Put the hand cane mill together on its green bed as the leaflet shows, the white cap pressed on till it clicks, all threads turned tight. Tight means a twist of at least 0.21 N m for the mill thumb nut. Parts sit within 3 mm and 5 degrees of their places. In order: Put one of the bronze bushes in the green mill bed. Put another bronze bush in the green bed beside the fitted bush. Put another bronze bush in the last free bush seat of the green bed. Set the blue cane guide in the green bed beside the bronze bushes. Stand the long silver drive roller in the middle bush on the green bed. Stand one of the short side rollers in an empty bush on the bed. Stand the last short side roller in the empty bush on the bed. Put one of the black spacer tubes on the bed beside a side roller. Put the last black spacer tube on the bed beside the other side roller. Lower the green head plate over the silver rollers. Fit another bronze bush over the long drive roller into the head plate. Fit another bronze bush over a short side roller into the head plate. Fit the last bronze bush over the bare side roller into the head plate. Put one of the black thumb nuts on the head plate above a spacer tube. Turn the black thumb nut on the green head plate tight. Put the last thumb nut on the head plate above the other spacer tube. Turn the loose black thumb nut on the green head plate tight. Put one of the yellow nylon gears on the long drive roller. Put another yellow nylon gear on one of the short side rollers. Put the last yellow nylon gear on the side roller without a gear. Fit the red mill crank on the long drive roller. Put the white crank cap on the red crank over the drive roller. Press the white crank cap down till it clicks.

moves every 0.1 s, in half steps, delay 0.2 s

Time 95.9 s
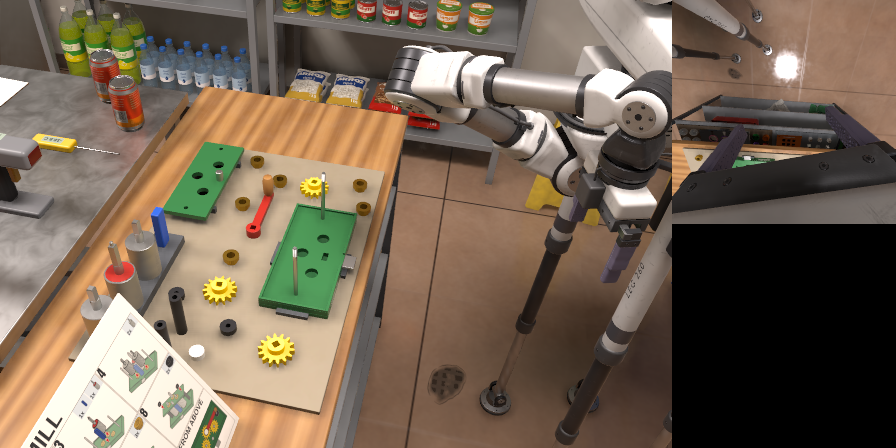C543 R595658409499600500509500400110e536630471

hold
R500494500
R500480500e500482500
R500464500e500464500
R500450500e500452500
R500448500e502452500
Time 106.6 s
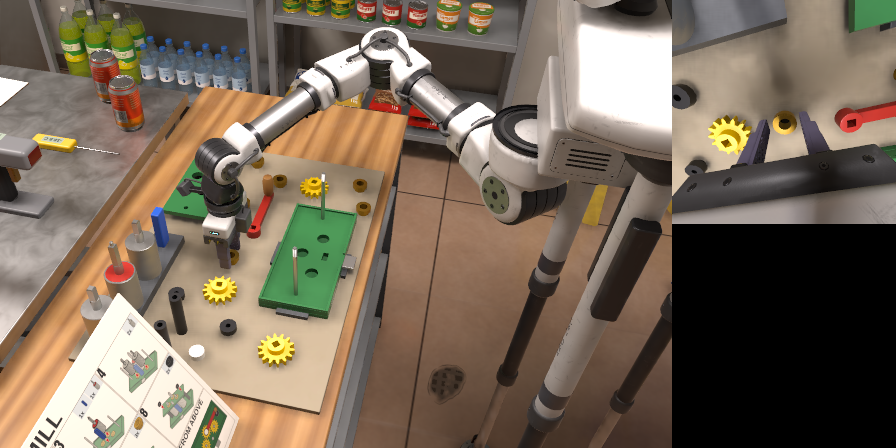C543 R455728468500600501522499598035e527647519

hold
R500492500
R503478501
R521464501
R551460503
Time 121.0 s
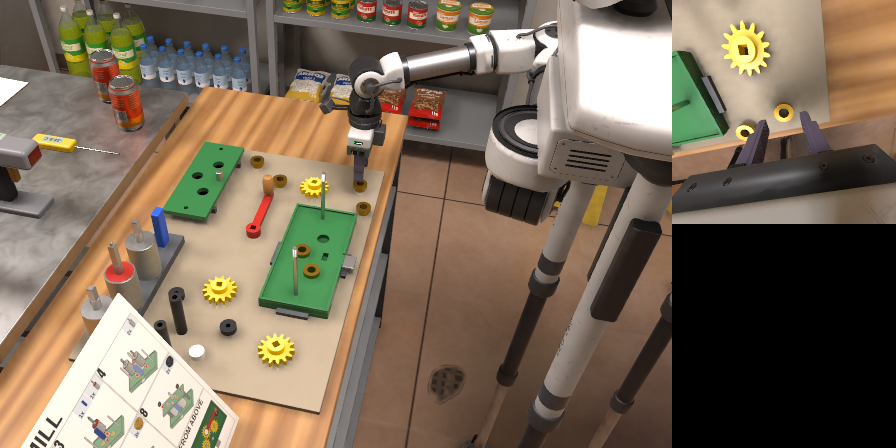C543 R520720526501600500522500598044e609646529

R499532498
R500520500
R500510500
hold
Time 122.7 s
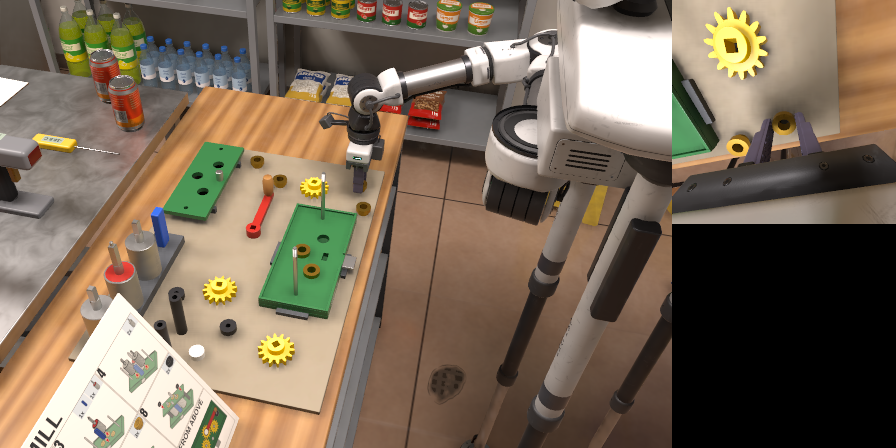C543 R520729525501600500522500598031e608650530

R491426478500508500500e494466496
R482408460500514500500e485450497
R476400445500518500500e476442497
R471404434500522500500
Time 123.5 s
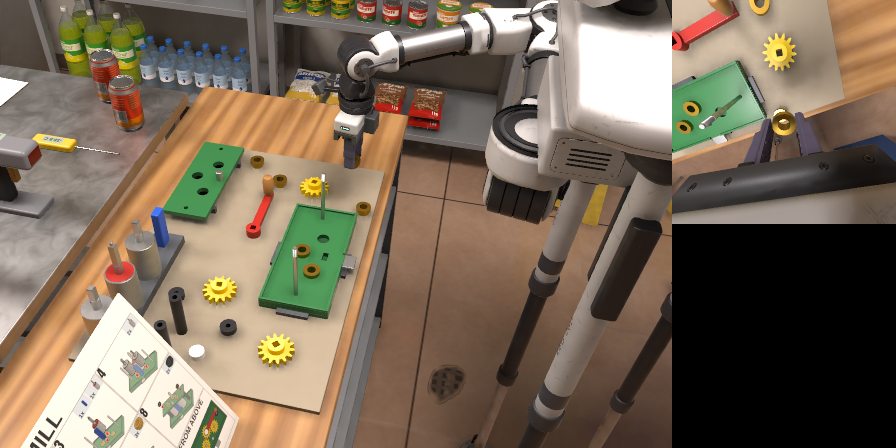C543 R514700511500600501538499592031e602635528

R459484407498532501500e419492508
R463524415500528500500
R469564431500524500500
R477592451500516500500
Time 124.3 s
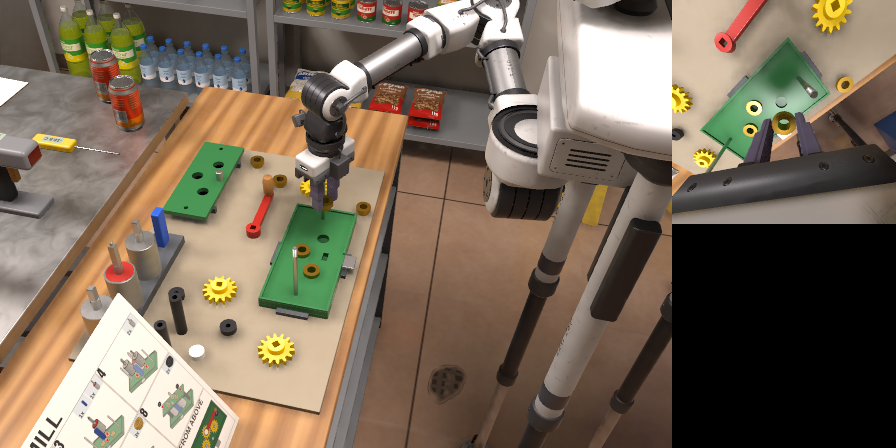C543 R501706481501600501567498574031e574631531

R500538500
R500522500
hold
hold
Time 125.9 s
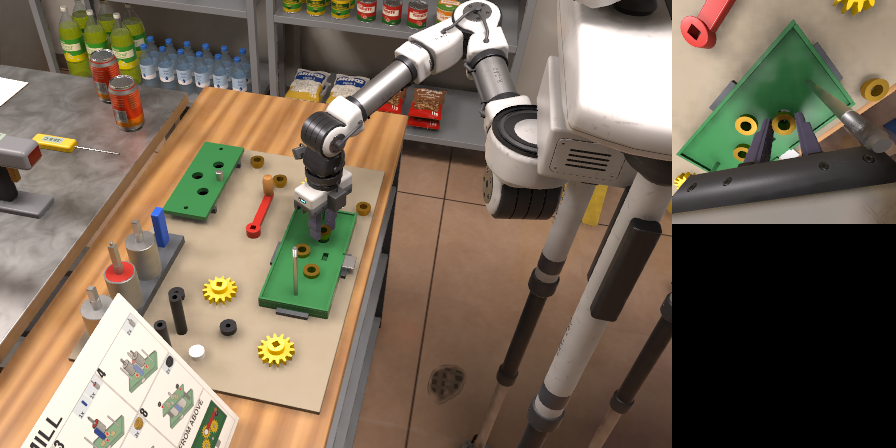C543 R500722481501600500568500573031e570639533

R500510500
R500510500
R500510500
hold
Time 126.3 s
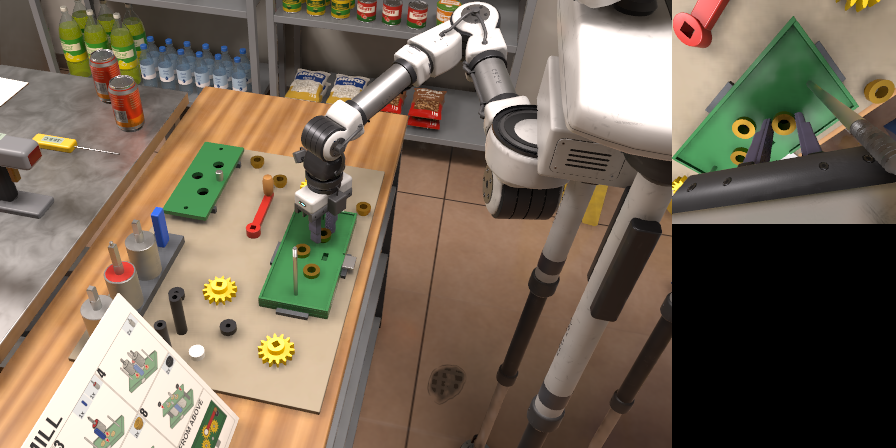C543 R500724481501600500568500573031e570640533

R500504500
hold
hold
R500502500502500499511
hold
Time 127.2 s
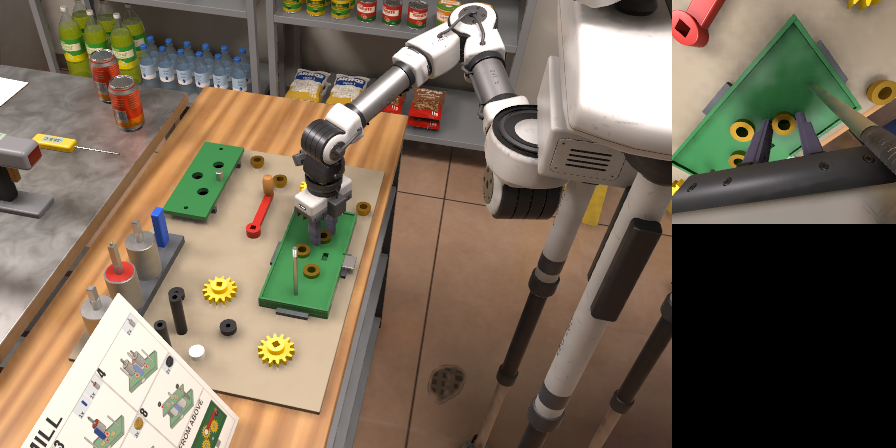C543 R500726481501600501568499573041e569640533

R500490500
R500472500
R498448501
R491426500500498500500
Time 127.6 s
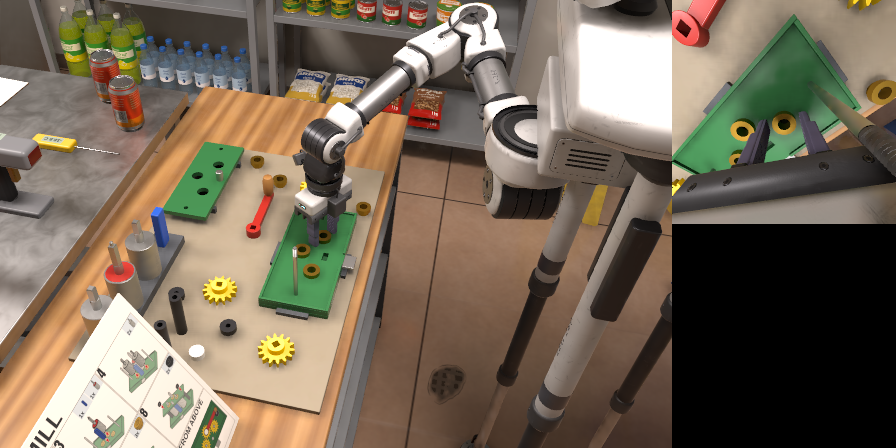C543 R500725481501600500568499573042e569640533

R468418499500494500500
R433420496500486500500e453478488
R403432496500478500500
R385444494500474500500
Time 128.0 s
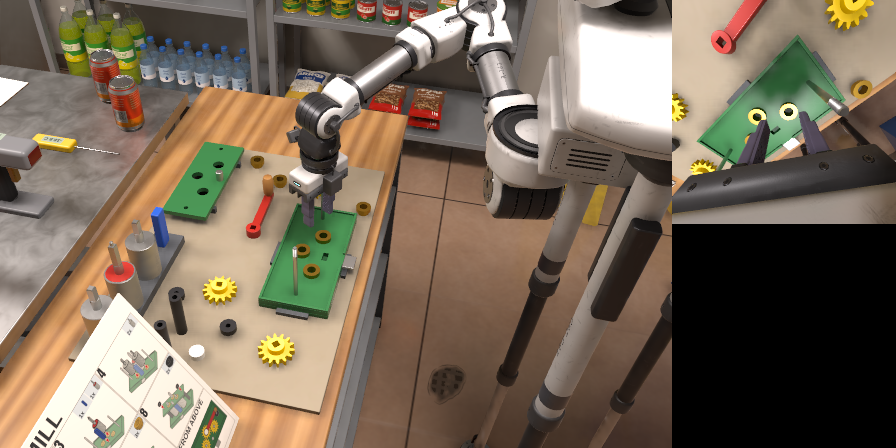C543 R496710480500600501566499575042e570634531

R377456493500474500500
R375464492500472500500
R374472495500472500500
R372478496501472502500
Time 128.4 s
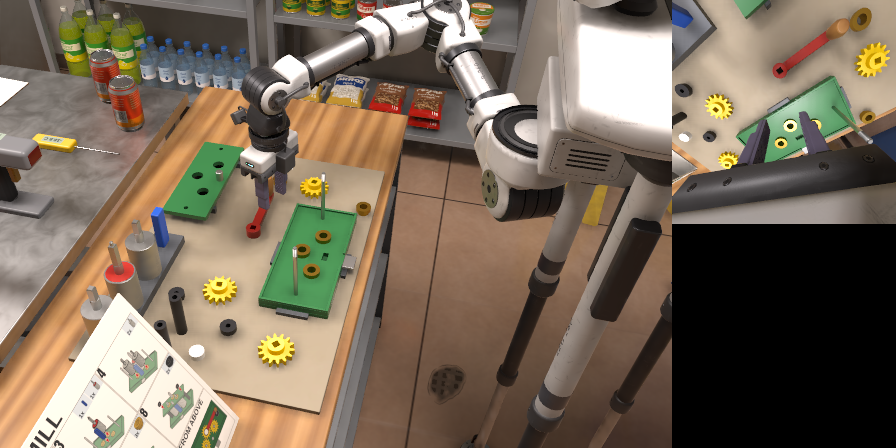C543 R473699479501600500552499585042e552632527

R371482494501472502500
R371486494501472502500
R374492495501474502500
R384498497501476502500
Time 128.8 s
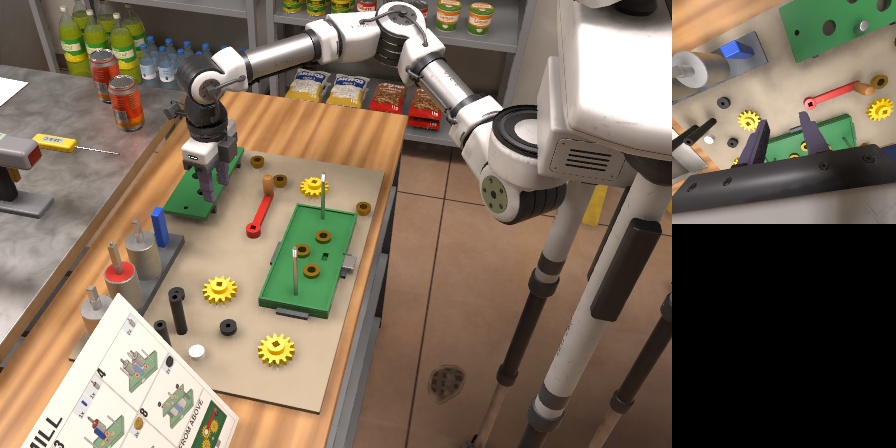C543 R448694477501600500534500594042e531634518

R402508497501478502500
R427518497501484502500
R455526500501490502500
R479528502
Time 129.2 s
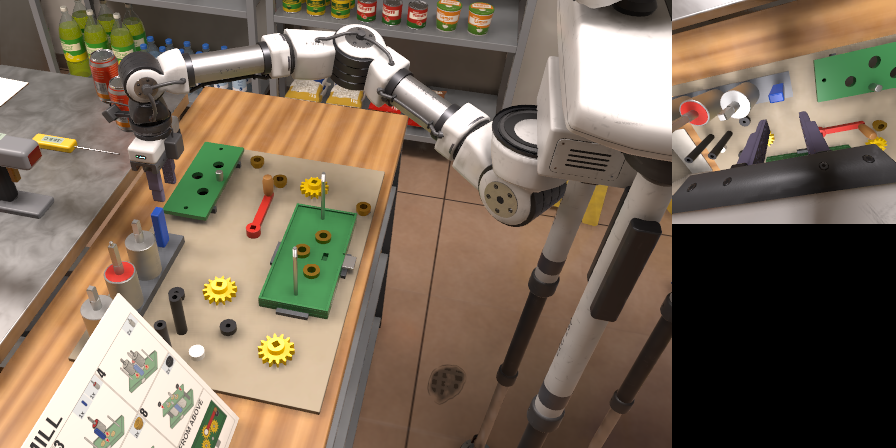C543 R426694476501600499518500598042e513639504

R495522503
hold
hold
hold
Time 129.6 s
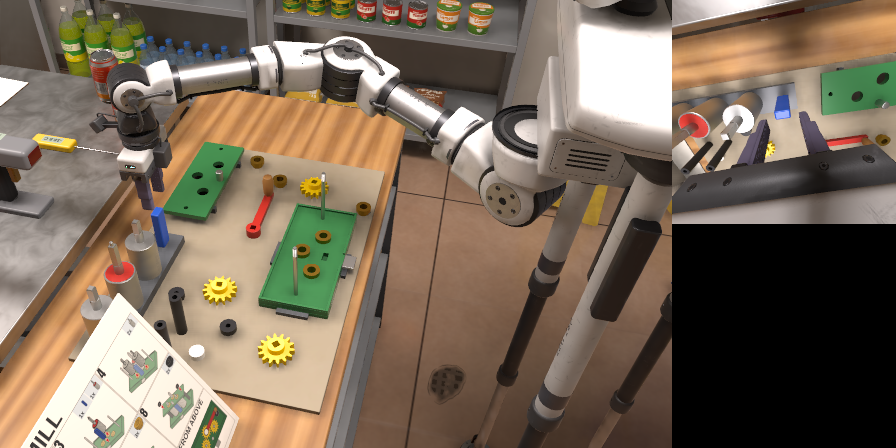C543 R422699476501600499515500599042e509642500

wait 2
R501520497500504500497
R502540495502508499500
R502554495502510499500
R500552496
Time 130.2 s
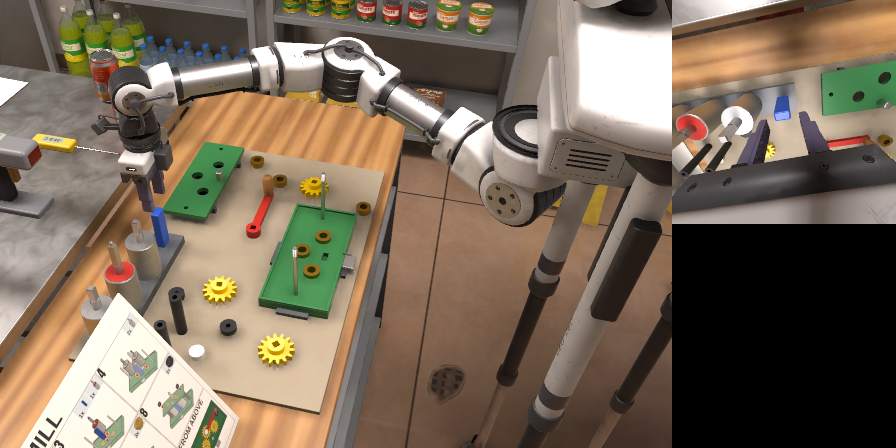C543 R422701476500600500517500599042e509643501

R500542500
R500528500
hold
R500504500
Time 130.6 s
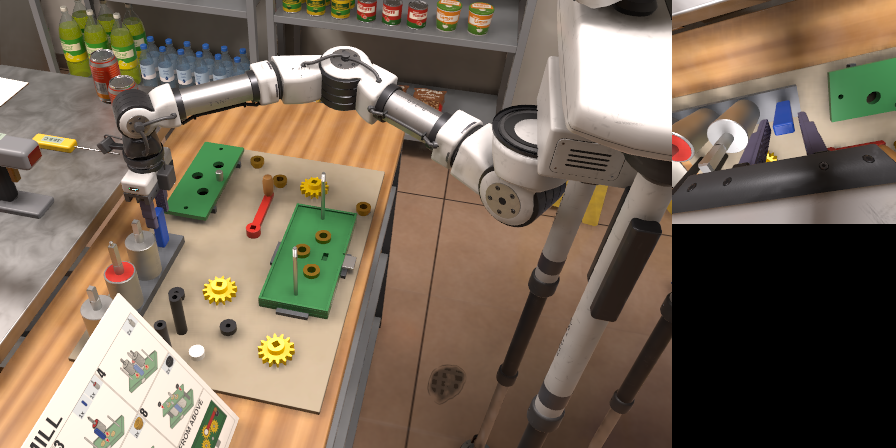C543 R422710475501600501520499598039e508647501

hold
hold
hold
R500500500500500500461
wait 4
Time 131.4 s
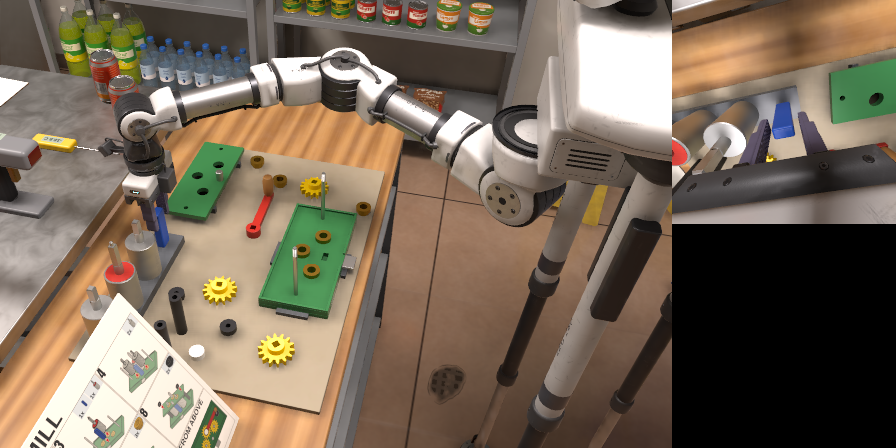C543 R422711475501600500520499598039e508648501

hold
R500490500
R500474500
R513458498
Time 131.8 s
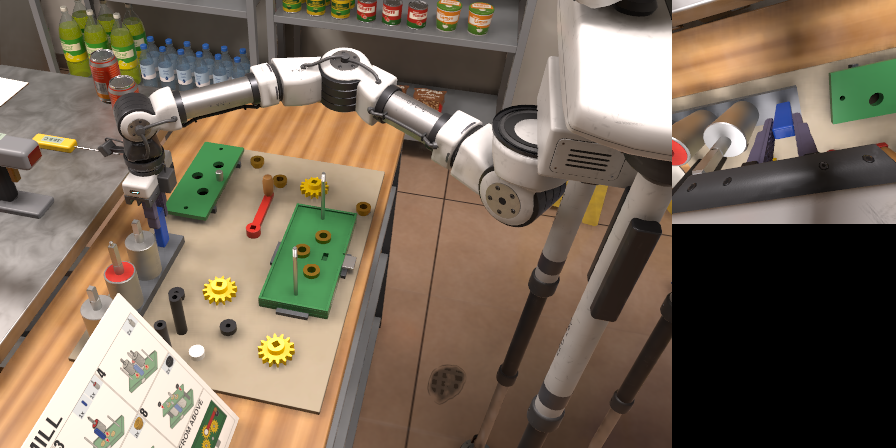C543 R422711475501600500520499598025e508648501

R534450496
R563452495
R592460491
R613472489
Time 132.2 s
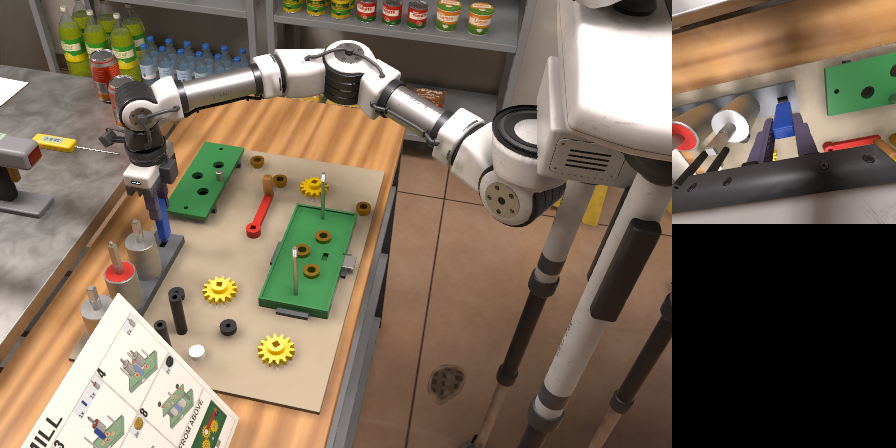C543 R425704475500600501520499598025e511644503

R623480486499502498500
R625486485e587480556
R626492487
R624498488
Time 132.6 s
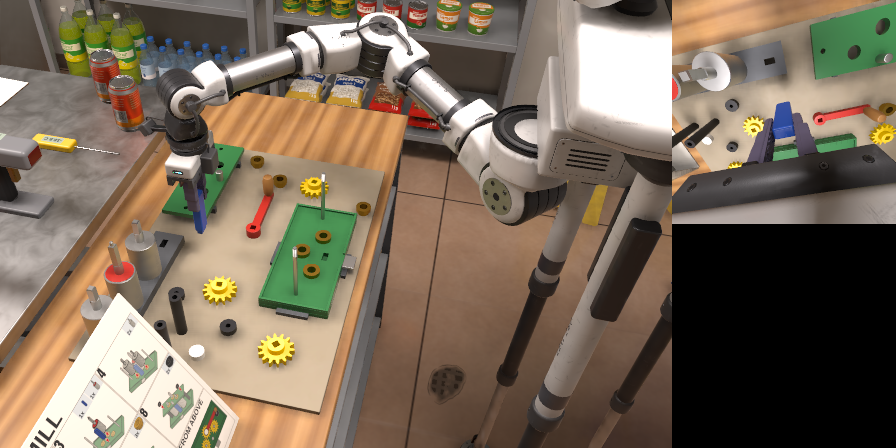C543 R445698473500600501521499598025e526636515

R624500488
R623502486
R624506488
R617512487
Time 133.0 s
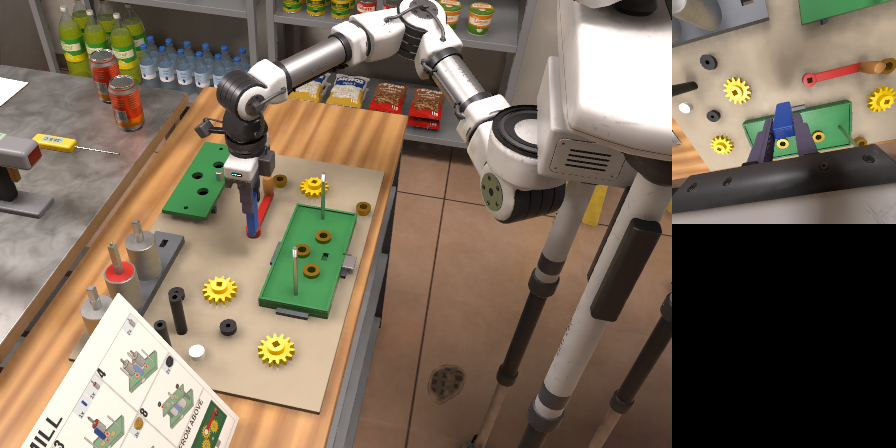C543 R470697471500600501521499598025e543633524

R605516489
R580522490
R555528494
R529532496
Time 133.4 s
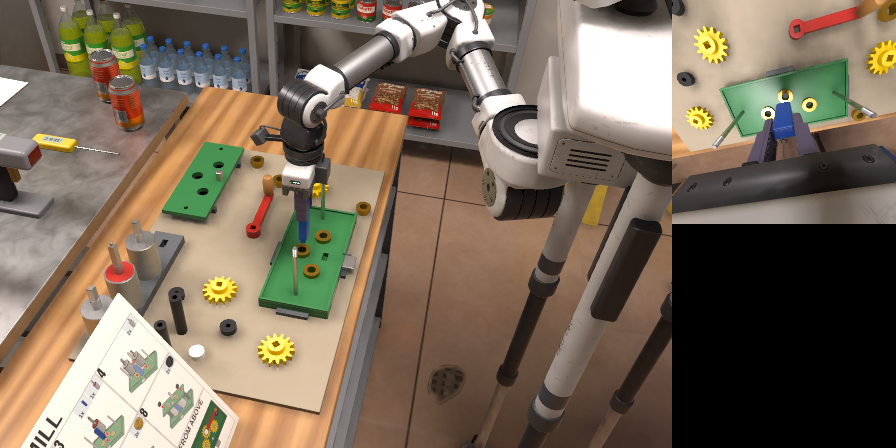C543 R494699469500600501521499598025e560631529

R513528498
R503520501
hold
hold
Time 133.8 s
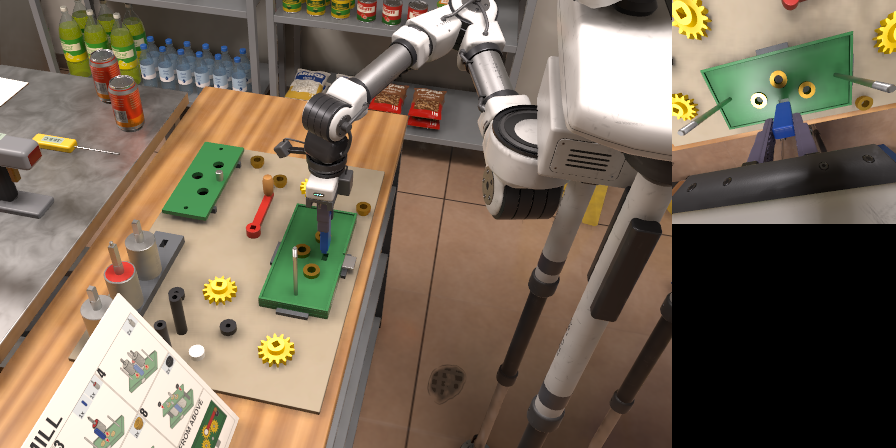C543 R502705468501600501521499598025e565633530

hold
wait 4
R499502498
R499506498
R500510500
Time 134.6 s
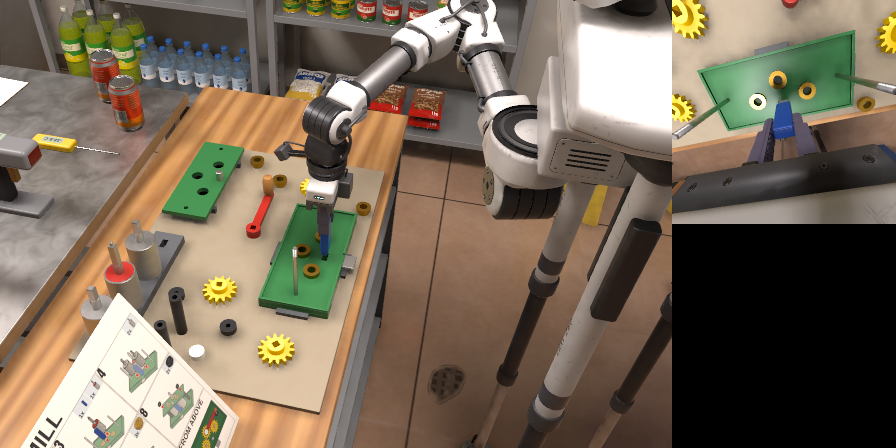C543 R502706468501600501521499598025e565634531

R500510500
R500510500
R500510500
R500510500e497512504
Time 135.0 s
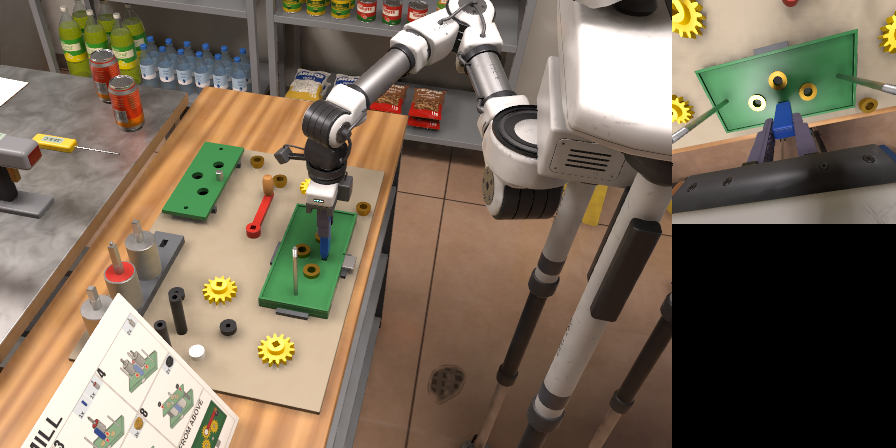C543 R502708468501600501521499598025e565634531

R500510500
R500510500
R500510500
R500506500
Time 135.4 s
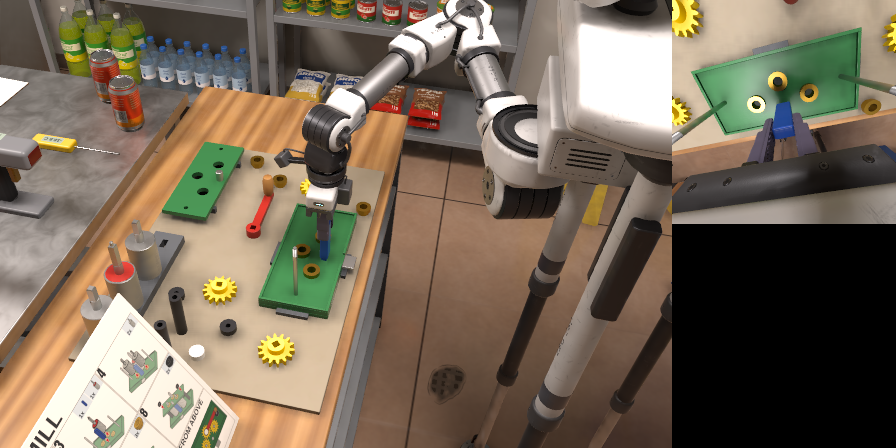C543 R502710468501600501521499598025e564636531

hold
hold
R500502500500502500510
hold
R500502500500500500500
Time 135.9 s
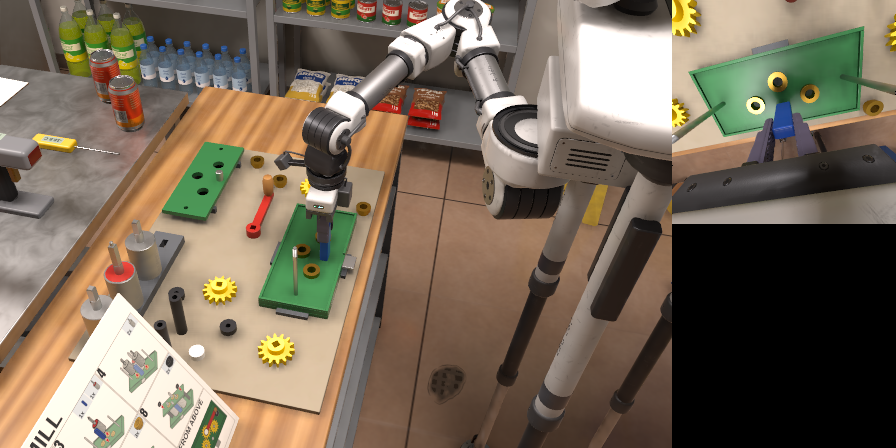C543 R502711468501600501521499598025e564637531

hold
R500496500
R500480500
R500462500
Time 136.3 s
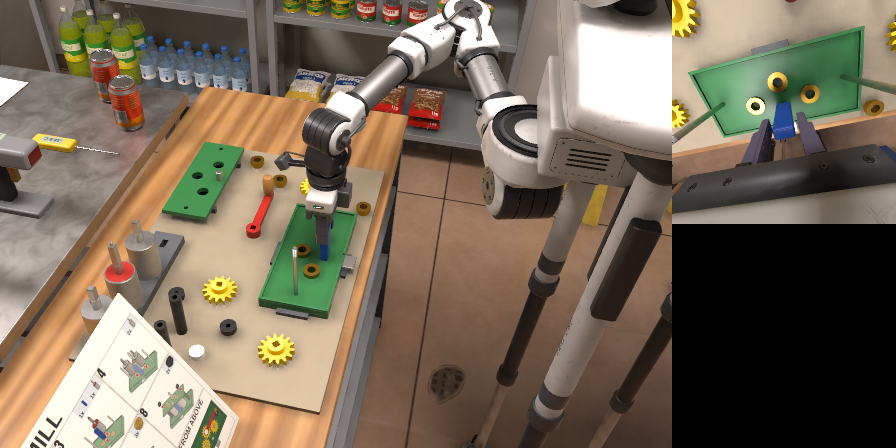C543 R501711468501600501522499598035e564637531

R496448500
R487442496
R459446485
R426454475
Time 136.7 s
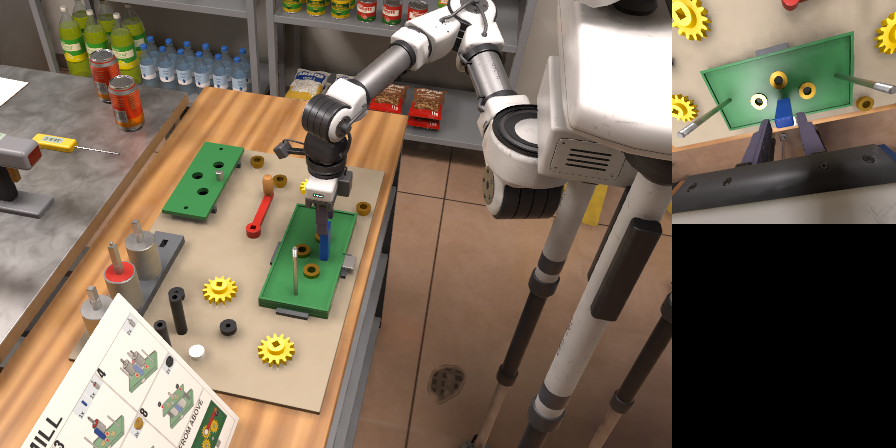C543 R501703468500600501522499598035e565634531

R399460466
R386460462e390494462
R381462460e382522459
R378466459e387528455
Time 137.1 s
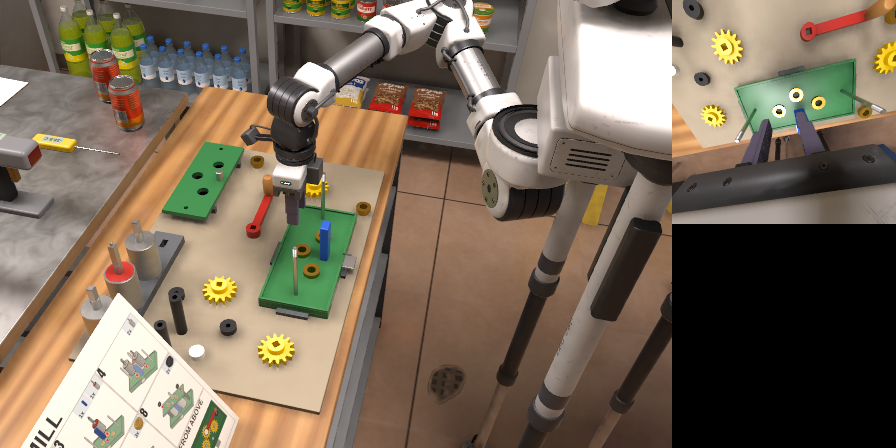C543 R485694462501600501521499598035e553629526

R377470457
R377470457
R377470457
R376474460
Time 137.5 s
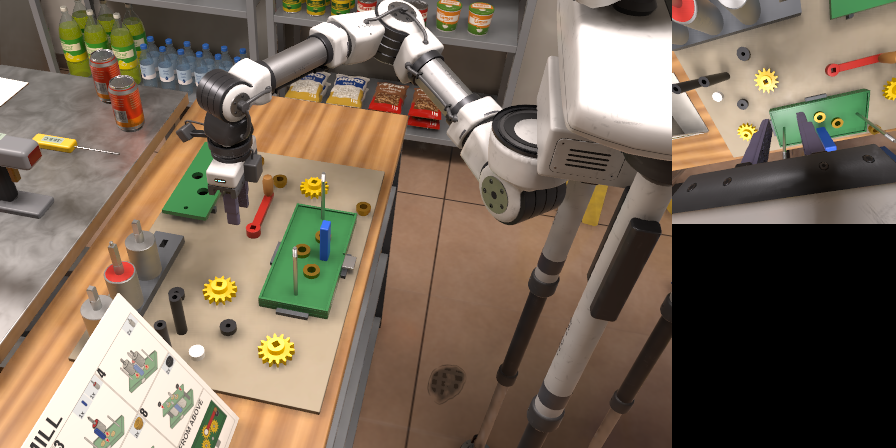C543 R461687454501600501521499598035e530632516

R374478461
R376480460
R381484460
R392490465
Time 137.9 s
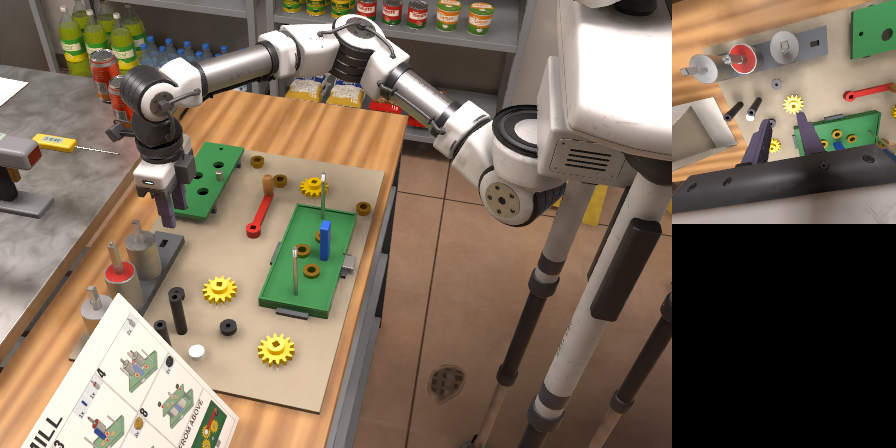C543 R436681445502600500521499598035e511632499

R412502473
R436512481
R464522491
R487524500
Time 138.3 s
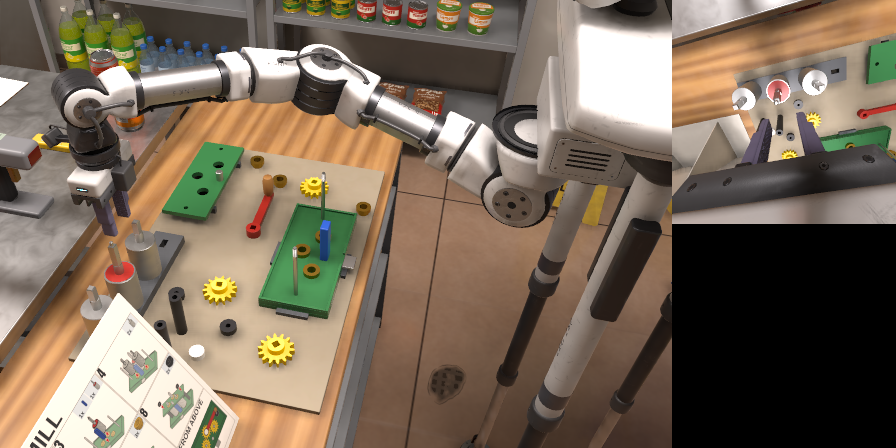C543 R417680438502600500521500598035e498634478

R497516504
R501506502
hold
hold
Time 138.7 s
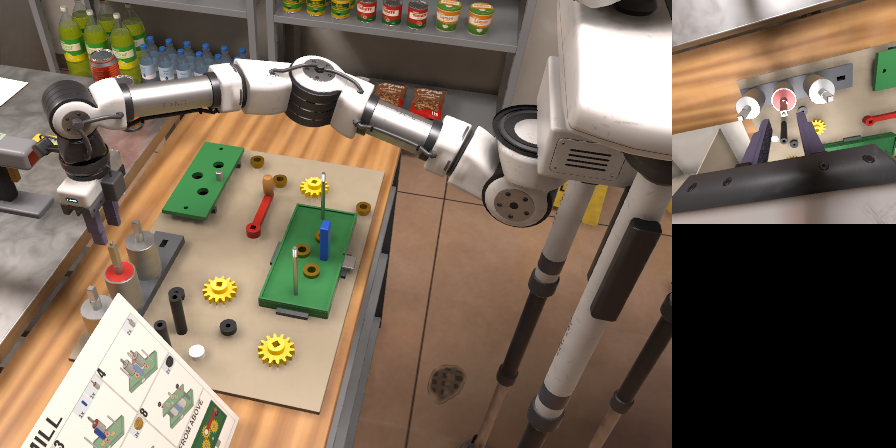C543 R413683437501600500521499598035e495637473

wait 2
R500512500500500500493
R500526500
R500544500500502500500
R500550500
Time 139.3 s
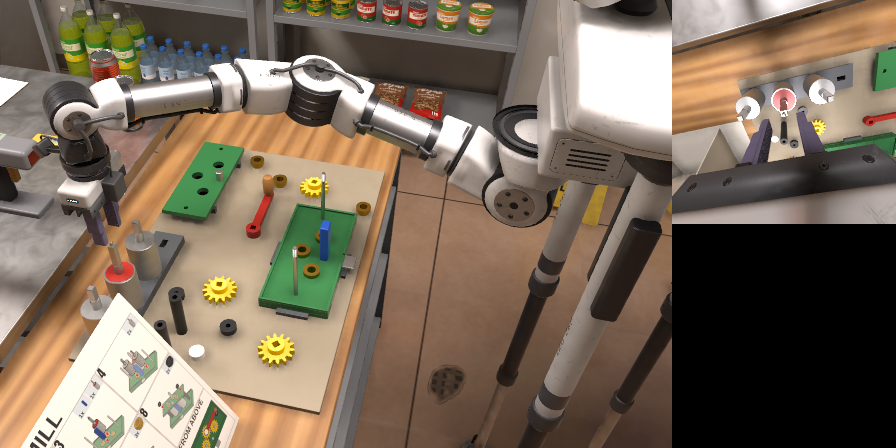C543 R414684437501600500521499598035e495637474

R500548500
R500538500
R502526499
R500516500e505500504
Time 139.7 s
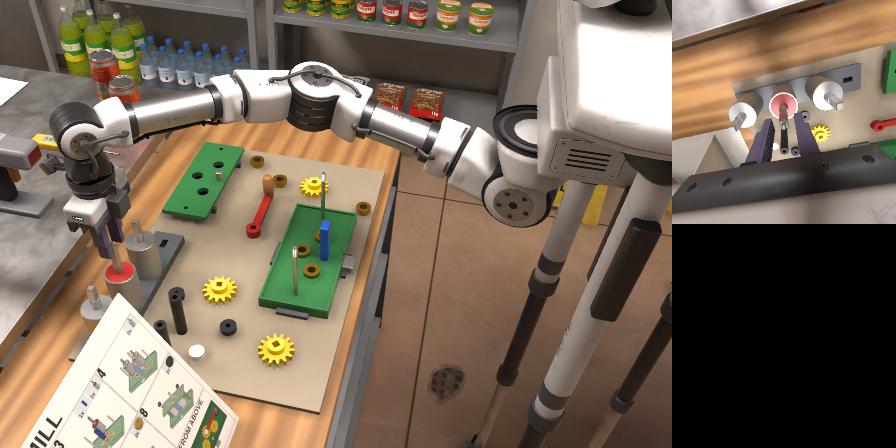C543 R414693437501600501522499597028e495641476

hold
hold
hold
R500500500500500500472
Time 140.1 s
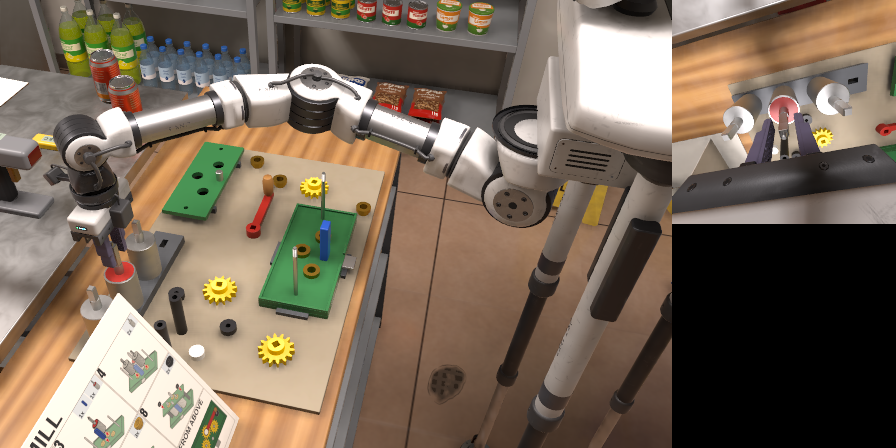C543 R414697437501600500522499597028e495642476

hold
hold
hold
hold
hold
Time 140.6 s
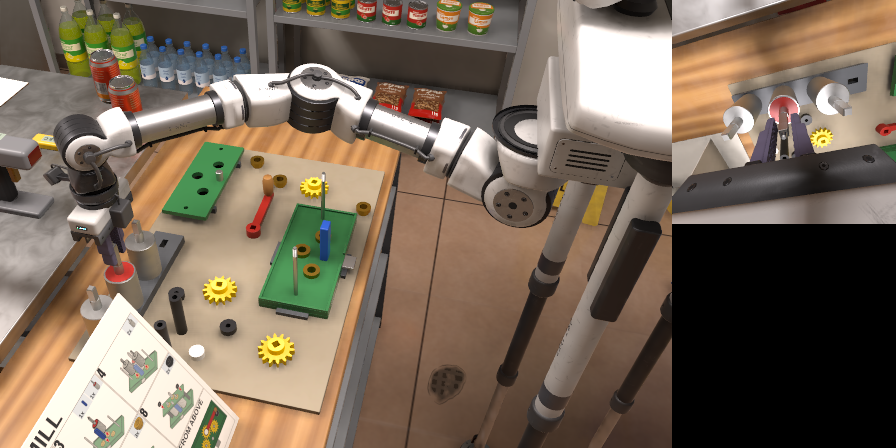C543 R414697437501600500522500597013e495642476

R500490500
R500474500
R500442500
R502410499
R516392505
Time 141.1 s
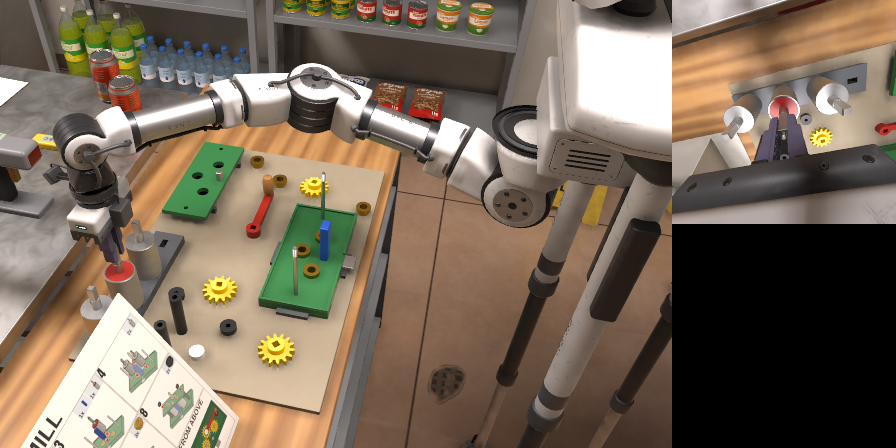C543 R414696437501600500522499597011e495642476

R540400516
R569422530
R595446541
R612468548
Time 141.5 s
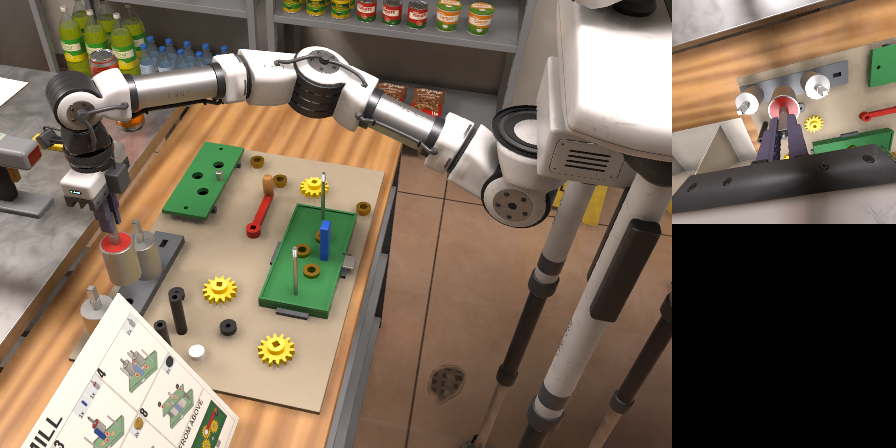C543 R417678438501600500522499597011e498633477

R618484550
R620496551
R619504549
R620512551e593504585
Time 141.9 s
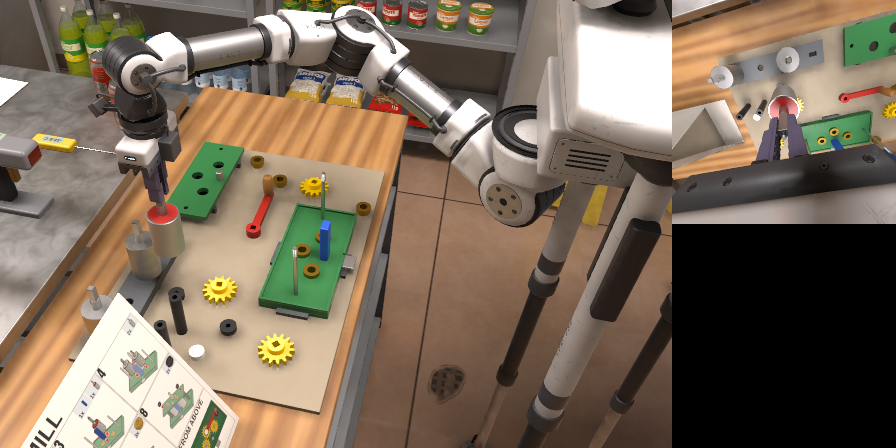C543 R437671448500600501522499597011e512625497

R619516549e589534585
R618522550e589540578
R615526549
R609528545
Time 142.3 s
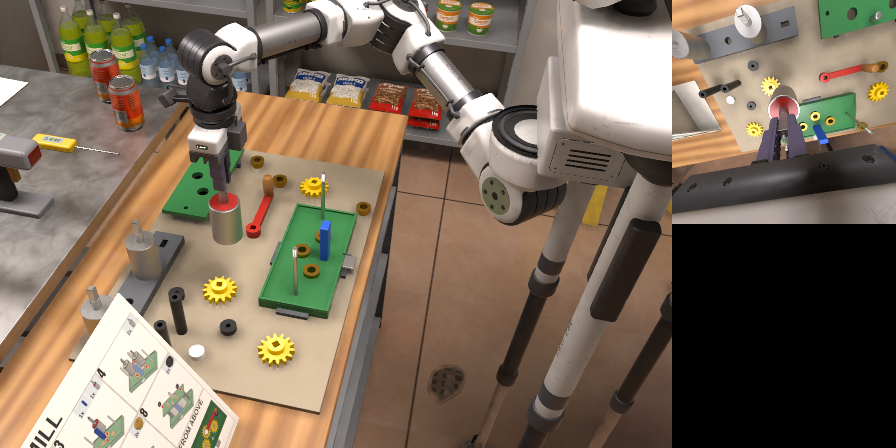C543 R461673458500600501522499597011e531626514

R599530539
R577534532
R554538522
R531536511
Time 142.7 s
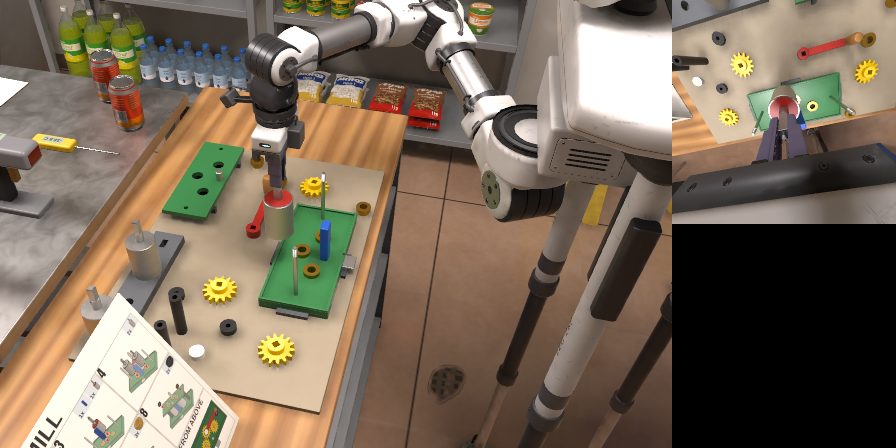C543 R483679467500600501522499597011e550631526

R513528504
R503516501
R500506500
hold
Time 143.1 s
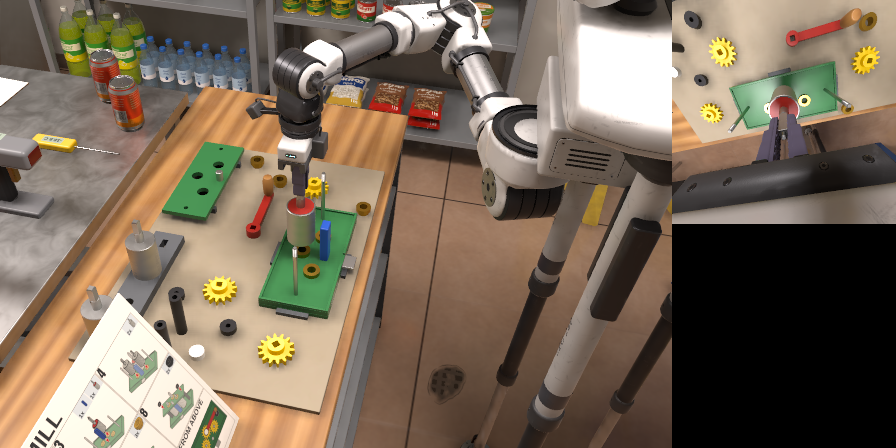C543 R490687470500600501522499597011e558635530

R500496500
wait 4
R502498499
R502502499
R502504499
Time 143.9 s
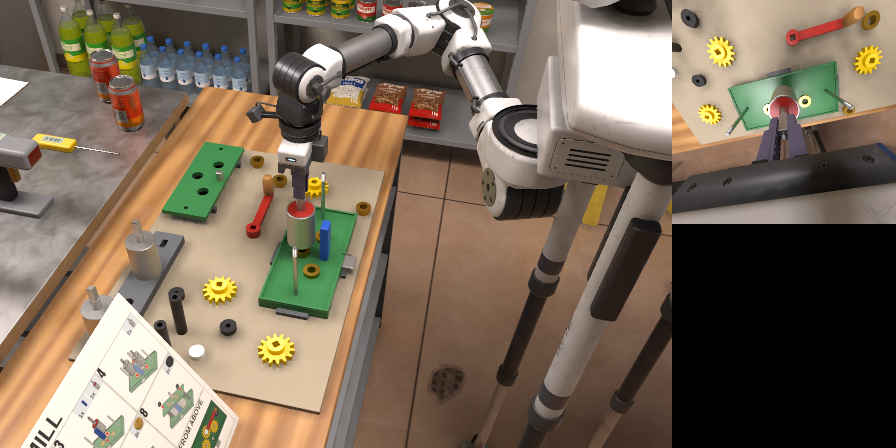C543 R490688470500600501522499597011e558636530

R503506501
R503506501
R500508500
R500508500
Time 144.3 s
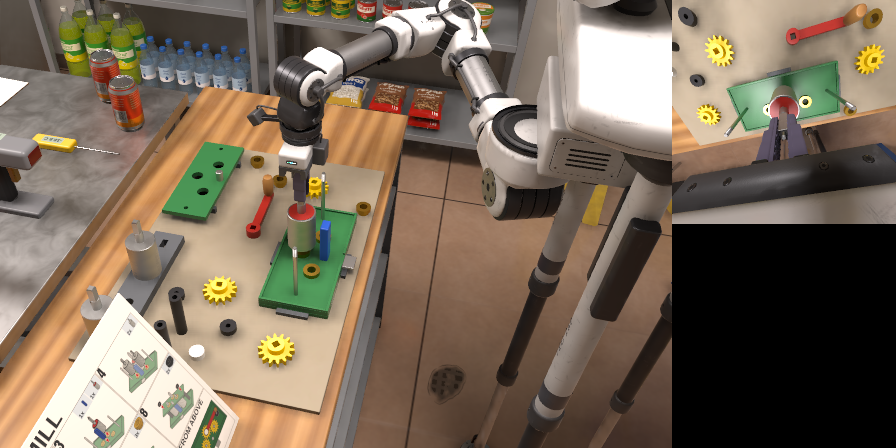C543 R491690470500600501522499597011e558636530

R500508500
R502506499
R500506500
R500506500500498500500
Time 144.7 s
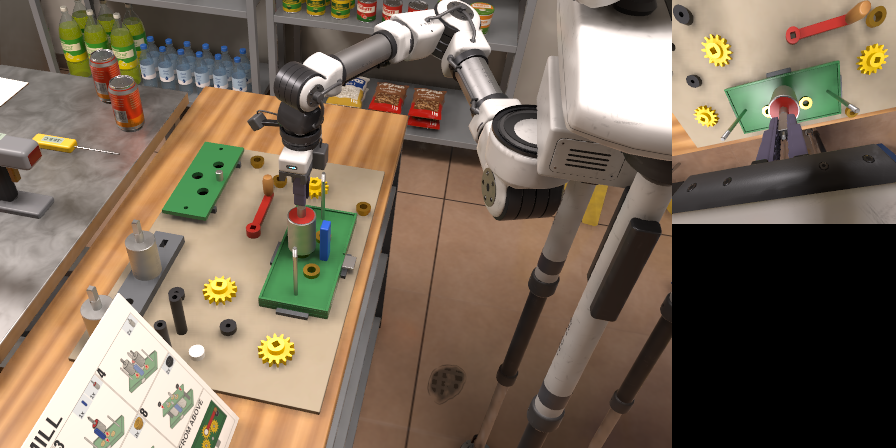C543 R491692470501600501522499597011e558638530

R500508500
R502504499
R502500499
hold
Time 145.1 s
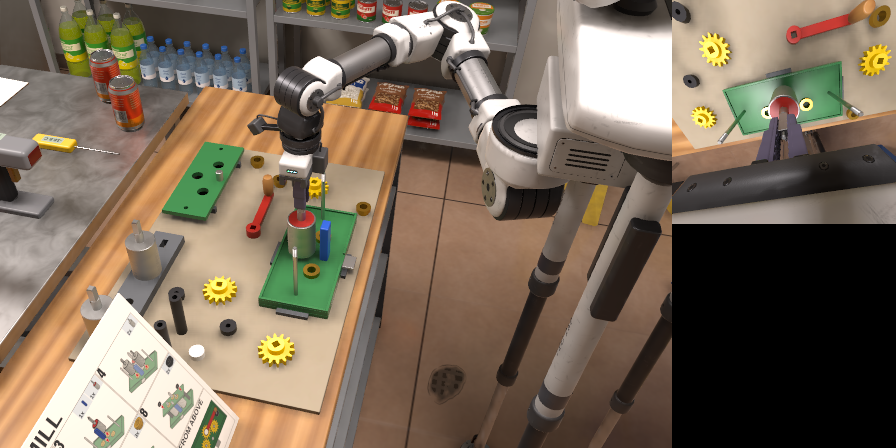C543 R490695470500600501522499598011e558639531

hold
R500502500500500500517
hold
hold
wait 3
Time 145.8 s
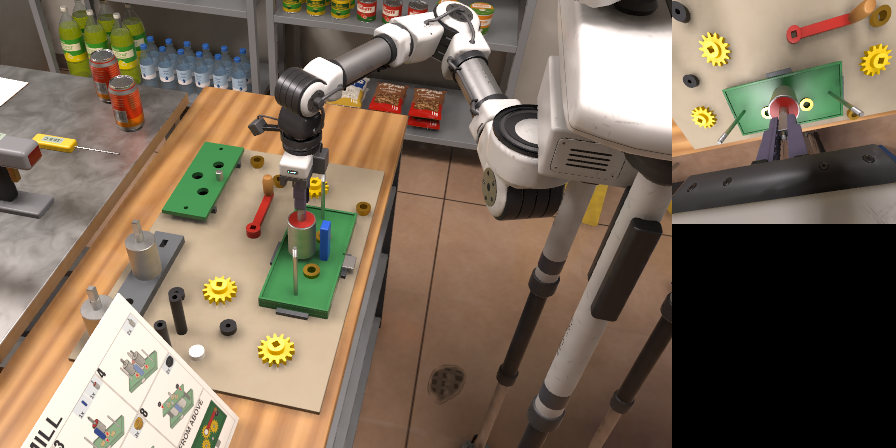C543 R491695470500600501522499598016e558639531

R500490500
R500474500
R500454500
R497440499
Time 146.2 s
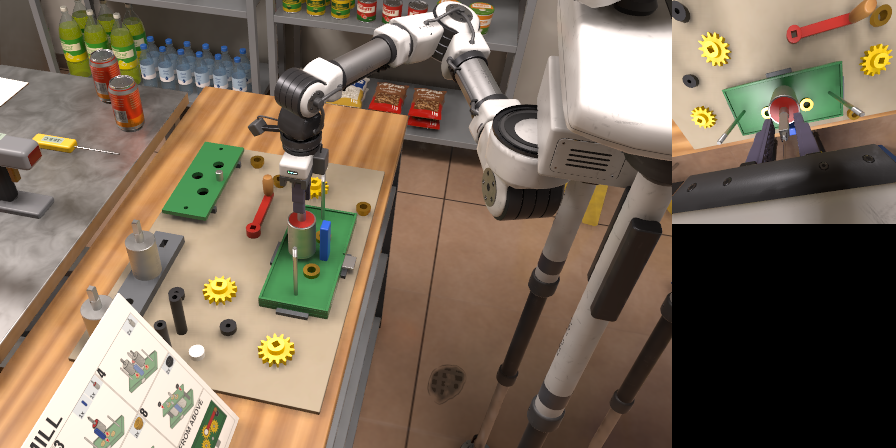C543 R491694470500600501522499598028e558639531

R478438496
R445448490
R411464485
R392478481
